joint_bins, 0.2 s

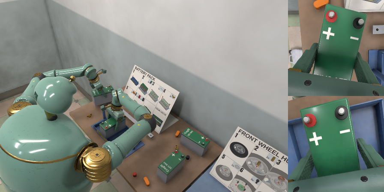R joints 97 10 -92 82 -111 105 -127, 468 17 849, -29 8 -95, 25 97 0, 78. L joints 97 46 -82 89 -125 88 -12, 634 236 904, 30 -17 -94, -50 -87 0, 65. Torso joints 226. Base. Camera -186 -624 1800, 66 42 -62, 55 -84 2

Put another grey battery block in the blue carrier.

140 128 131 129 134 137 126 180 132 127 128 122 137 130 105 127 128 128 128 128
